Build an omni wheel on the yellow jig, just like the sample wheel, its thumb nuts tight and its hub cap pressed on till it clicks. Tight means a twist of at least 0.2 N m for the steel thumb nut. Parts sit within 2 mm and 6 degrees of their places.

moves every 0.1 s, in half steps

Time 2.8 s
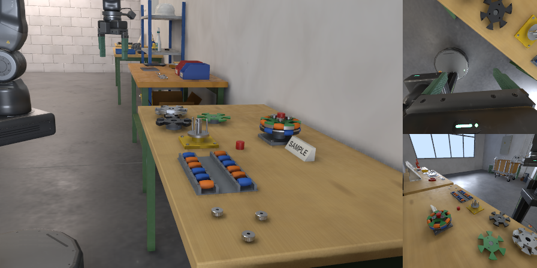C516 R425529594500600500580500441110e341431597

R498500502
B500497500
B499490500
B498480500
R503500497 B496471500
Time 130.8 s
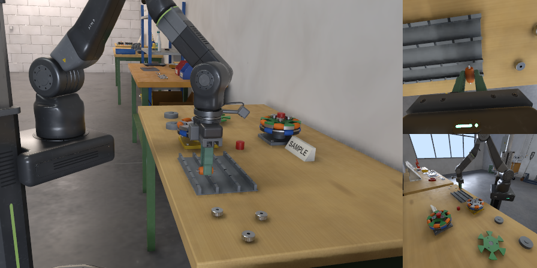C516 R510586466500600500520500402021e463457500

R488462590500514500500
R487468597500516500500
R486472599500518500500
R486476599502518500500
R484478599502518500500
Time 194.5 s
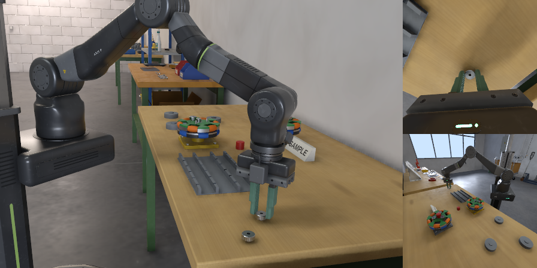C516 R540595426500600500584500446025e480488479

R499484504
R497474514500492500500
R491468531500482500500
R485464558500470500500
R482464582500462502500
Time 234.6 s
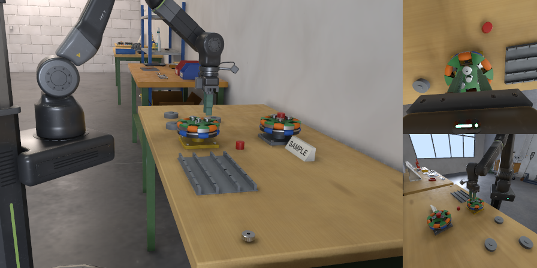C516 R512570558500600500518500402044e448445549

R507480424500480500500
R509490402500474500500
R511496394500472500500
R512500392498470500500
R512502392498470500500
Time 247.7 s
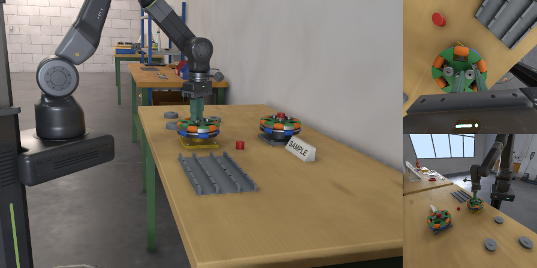C516 R503575552500600500435500424024e446443547

R498498500500604500500
R498498500500604500500
R498498500500604500500
R498498500500604500500
R498498500500604498500
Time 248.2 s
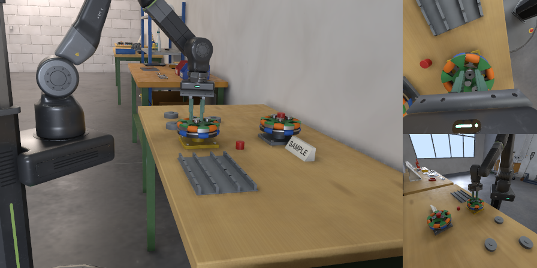C516 R503575552500600500401500511024e446444547

R498498500500604498500
R498498500500602500500
R498498500500596500515
R498498500498562500508
hold
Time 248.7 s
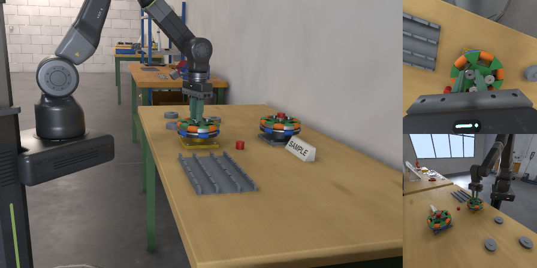C516 R503575552500600500442500582024e446443547

hold
hold
hold
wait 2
R498498500500454500500
R498498500500408500500
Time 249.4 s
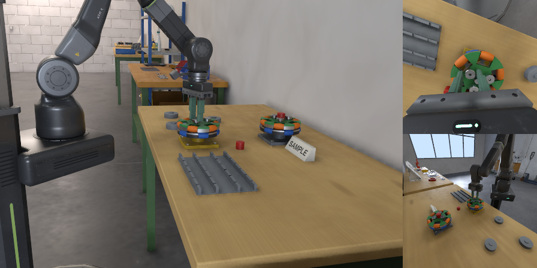C516 R503575552500600499433500574032e446443547

R498498500502390500500
R498500500502388500500
R498500500500390500500
R496500499500390500500
R496498501500388500500
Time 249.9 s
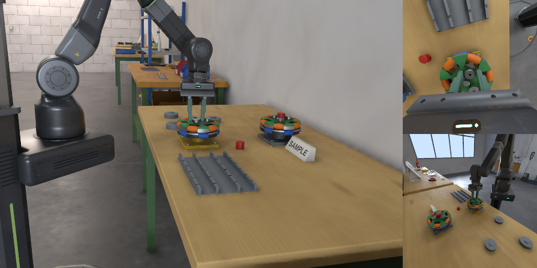C516 R503575552500600500402500480032e446443547

R498498500500388500500
R498498500500390500500
R498498500500390500500
R498498500500390500500
R498500500500390500500
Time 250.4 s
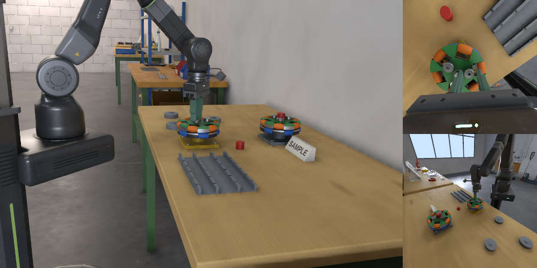C516 R503575552500600500469500405032e445443547

R498500500500388500500
R498498502500388500500
R498498502500390500500
R498498500500390500500
R498498500500388500500
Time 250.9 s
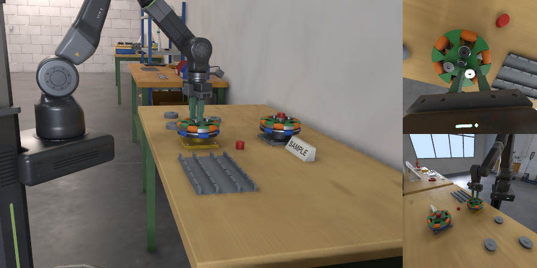C516 R503575552500600500567500425032e446443547

R498498500500388500500
R498500500498390500500
R498500500498390500500
R498498502500390500500
R498498500500390500500
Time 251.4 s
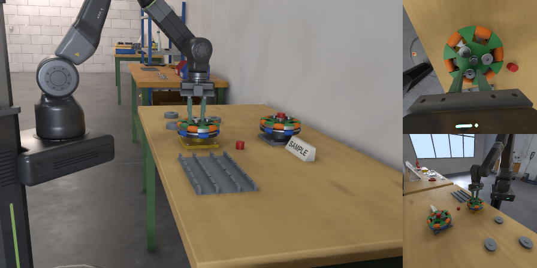C516 R503575552500600500598500520032e446443547

R498498500500388500500
R498500500500388500500
R498498500500390500500
R498498500500398500500
R498498502500436500500
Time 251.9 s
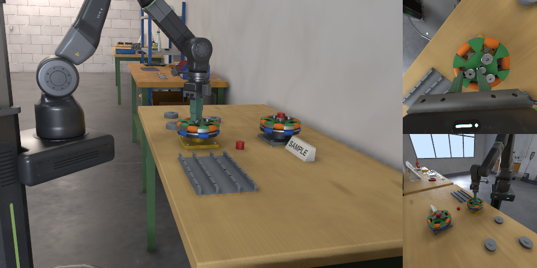C516 R503575552500600500534500594032e446443547

R498500502500476500500
hold
R498498500500500500486
hold
hold
hold
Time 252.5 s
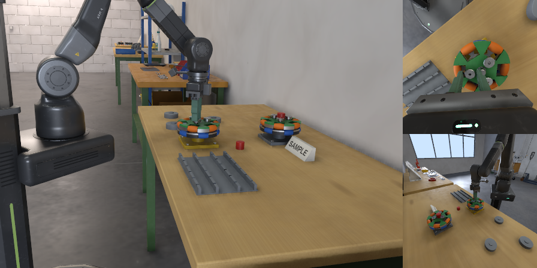C516 R503575552500600500524500597025e446443547

hold
hold
R496500499500508500500
R496500499500546500493
R496500499500588500504
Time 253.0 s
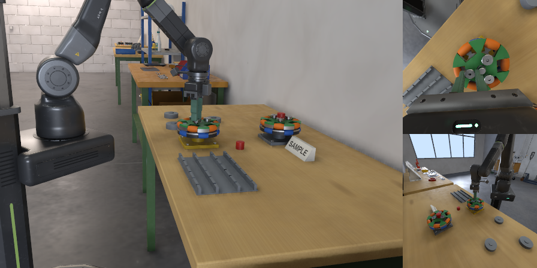C516 R503575552500600500546500589023e446443547

R496500499500608498500
R496500499500612498500
R496498499500610500500
R496498499500610500500
R496498499500612500500
